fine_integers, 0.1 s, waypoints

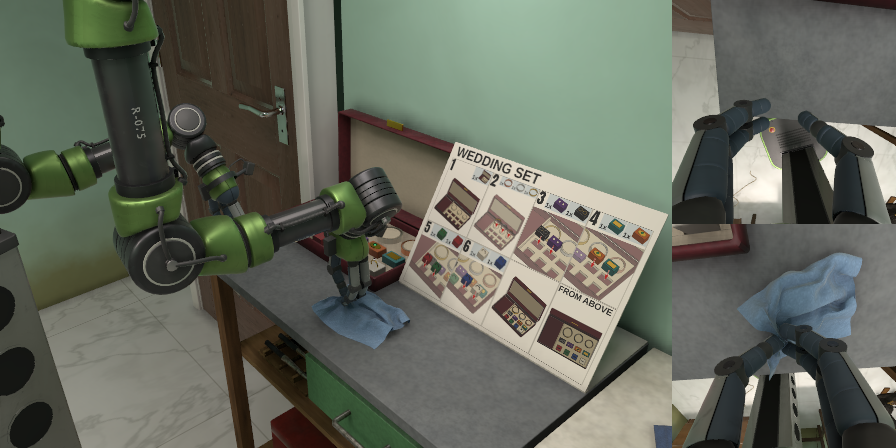R 397 -315 854, 0 0 -100, -36 -93 0, 0, tips 0 -8 146, 12 4 147, -12 3 148. L 436 -28 895, 18 -7 -98, -37 -93 0, 30, tips 0 24 145, 12 -23 146, -12 -23 146. Camera -424 -798 1514, 75 46 -47, 51 -86 -4
39661,-31495,85357,-30873,5729,30,0,0,-787,14613,1152,359,14747,-1151,344,14797,43639,-2814,89513,30368,-5751,3005,3025,0,2429,14529,1152,-2287,14636,-1151,-2325,14634

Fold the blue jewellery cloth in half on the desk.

40384,-29043,85287,-30877,5727,24,0,0,886,13815,1152,-1029,14090,-1151,-1114,14089,42767,-3398,89424,30125,-5703,4030,2975,0,2437,14525,1152,-2300,14631,-1151,-2337,14628
